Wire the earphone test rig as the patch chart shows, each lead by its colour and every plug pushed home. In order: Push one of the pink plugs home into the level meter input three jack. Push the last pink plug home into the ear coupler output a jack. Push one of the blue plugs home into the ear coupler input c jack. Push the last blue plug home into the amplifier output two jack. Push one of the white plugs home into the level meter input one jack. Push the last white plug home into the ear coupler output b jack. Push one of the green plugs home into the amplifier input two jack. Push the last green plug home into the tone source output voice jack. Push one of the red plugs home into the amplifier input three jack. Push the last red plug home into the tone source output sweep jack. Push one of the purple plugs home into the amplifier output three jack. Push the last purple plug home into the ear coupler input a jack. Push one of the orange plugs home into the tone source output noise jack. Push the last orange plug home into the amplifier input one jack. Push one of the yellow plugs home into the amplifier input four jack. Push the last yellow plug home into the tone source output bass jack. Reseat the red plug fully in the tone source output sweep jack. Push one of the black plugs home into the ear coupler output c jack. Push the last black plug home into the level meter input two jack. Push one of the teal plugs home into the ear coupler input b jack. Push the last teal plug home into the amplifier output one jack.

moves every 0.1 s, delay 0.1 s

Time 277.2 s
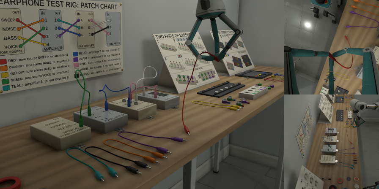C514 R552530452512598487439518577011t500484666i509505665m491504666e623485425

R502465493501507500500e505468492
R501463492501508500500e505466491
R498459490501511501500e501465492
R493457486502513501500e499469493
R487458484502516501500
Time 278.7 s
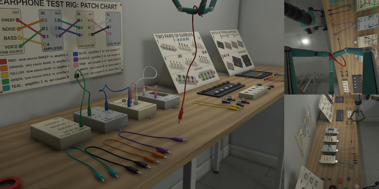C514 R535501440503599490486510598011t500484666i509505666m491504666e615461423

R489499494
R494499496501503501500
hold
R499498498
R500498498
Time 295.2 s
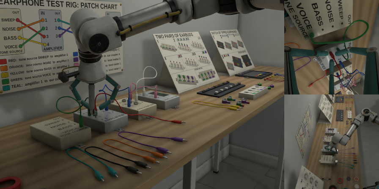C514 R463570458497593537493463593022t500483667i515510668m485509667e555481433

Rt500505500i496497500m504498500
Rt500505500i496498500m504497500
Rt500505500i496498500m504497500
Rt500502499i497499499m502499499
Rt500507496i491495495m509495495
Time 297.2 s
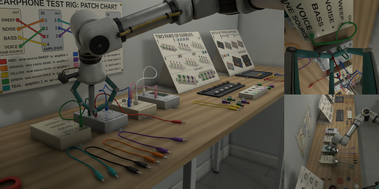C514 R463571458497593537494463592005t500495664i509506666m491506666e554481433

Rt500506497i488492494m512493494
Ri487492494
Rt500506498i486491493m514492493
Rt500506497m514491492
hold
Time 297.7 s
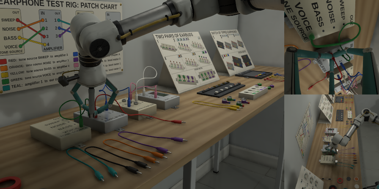C514 R463573458497593537494463593005t500496663i509506666m491506666e554482433

hold
R502505498t500502503i489493498m511493498
R502503498t500486520i506502517m495502517
R502502499t500459533i524513527m477513527
R501500500t500455528i532519525m468519525
R501498500t500452521i531520515m471517514
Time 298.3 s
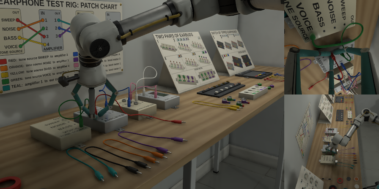C514 R463571457496593538494462592030t500488683i523508688m476514690e555481433

R501503499t500451513i530524509m482510506
R501502497t500451509i522515504
R502500496497500499500t500448506i514510501m497502501
R502500496491500498500t500447503i496498499
R502500498484500498500t500454501i489493499
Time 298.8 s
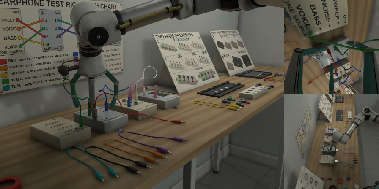C514 R463566458496593536494464593098t500461698i561537701m452528699e555480433

R500492504480500498500t500496500i489492499
R500483503478500499500t500517501i494495499
R501485502478500499500t500517501
R499489502480500499500t500510501
R500492501486500500500
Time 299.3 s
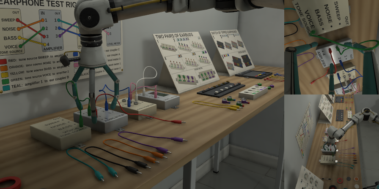C514 R463565458499599512493488599102t500440699i549528699m452528699e554480433

R500495499492500500500e493499498
Re495499499
R500498498
hold
hold
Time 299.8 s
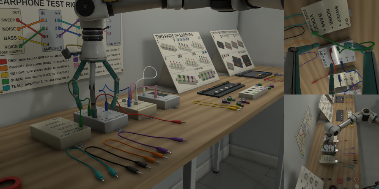C514 R463564457500600500493500600099t500444700i549528699m452528699e552480433

hold
R500497499
R500495499
R500492499
R500491498
R500491498
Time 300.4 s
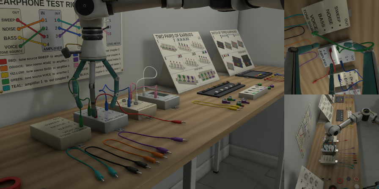C514 R463562457500600500493500600099t500444700i549528699m452528699e552479432

R501491498
R501491499
R501491499
R500491499
R500491498
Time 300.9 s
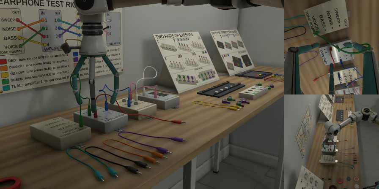C514 R463559457500600500493500600099t500444700i549528699m452528699e552478432

R500491498
R500491498
R500490499
R500490499
R500490499
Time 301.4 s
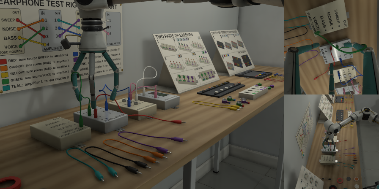C514 R463556457500600500493500600099t500444700i549528699m452528699e552477432

R500491498
R500491498
R500491498
R501491499
R501491499i499501500
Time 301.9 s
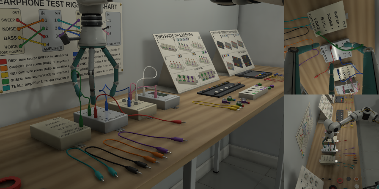C514 R463553457500600500493500600099t500444700i549528699m452528699e552476432

R501491499
R500491499
R500490498
R500490498i500500501
R500491498
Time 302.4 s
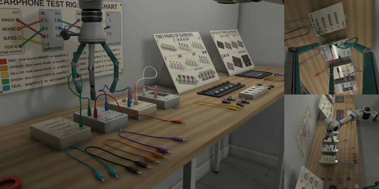C514 R463550457500600500493500600099t500444700i548528699m452528699e552475432

R500492498i500499500
R500494499
hold
hold
hold
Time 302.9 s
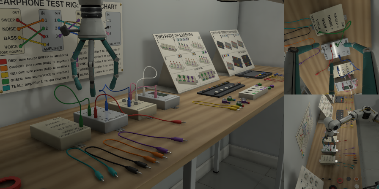C514 R463548458500600500493500600098t500444700i548528700m452528699e552474432

R500498498
R501496498t500504500i496498500m504497500
R501491498t500510500i491495500m509495500
R501483498t500511500i490494500m510494500e498493498
R500472498t500512492i490494491m511494491e497488496
R502466499500498500500t500512479i490494478m510494479e498487496
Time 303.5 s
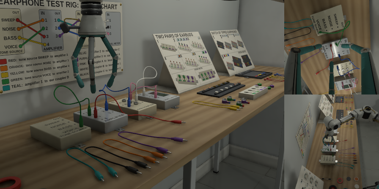C514 R463544457500600500493500600071t500457698i536521697m464521697e552472431

R507464500499496499500t500512470i490494470m510494470e501487497
R514472502499492499500t500511478i491495479m509495479
R522485505498487498500t500511489i491495490m509495489
R529499507497482498500t500510498i492495498m508495498
R536511508497479497500t500506499i495497499m505497499
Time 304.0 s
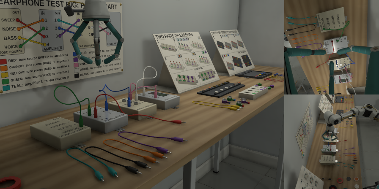C514 R468535459501600498484502599036t500476668i521512668m479512668e554468431

R539520509497476497500t500505500i496498500m504498500
R541525509497475496500t500504498i495497498m505497498
R542526510496475496500t500501500i499499500m501499500e525514507
R542526509496475496500t500503498i496498498m504498498
R542526509496475497500t500500501i501501501m499501501
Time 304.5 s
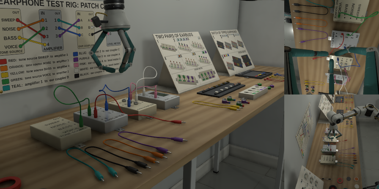C514 R483543463506600495453507588022t500482667i515508667m485508667e565473434

R542527509496474497500
R542527509496474497500
R541526510497474496500
R541526509497475496500
R541526509497475496500
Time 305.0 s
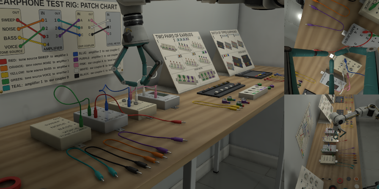C514 R502555467513599493424514564022t500483667i515509667m485509667e578480436

R542526509497475497500e524511501
R542526509496475497500
R540524508497476497500
R536523507497478497500
R531519506497481497500
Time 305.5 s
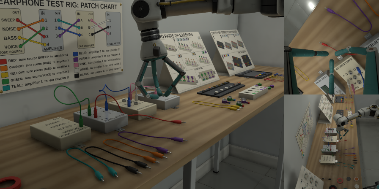C514 R516565471519598494409520538022t500483667i515509667m485509667e586483436

R523514504498486498500
R515509502499490498500
R508504501
hold
hold
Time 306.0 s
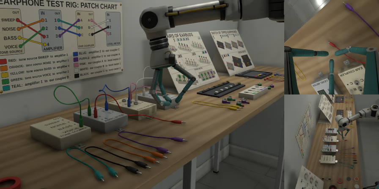C514 R524570473522597495405523521022t500483667i515509667m485509667e591486436

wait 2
R501501496
R502505495500501501500
R505511491500502501500
R507517489
R508522487500502500500
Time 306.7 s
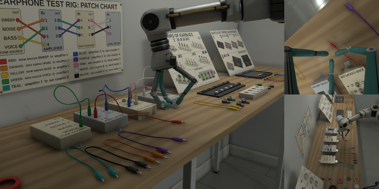C514 R525572472522597495405522522022t500483667i515509667m485509667e592487436

R508525486500502500500
R507524488500502500500
R505522490500502500500
R503518493
R501513496
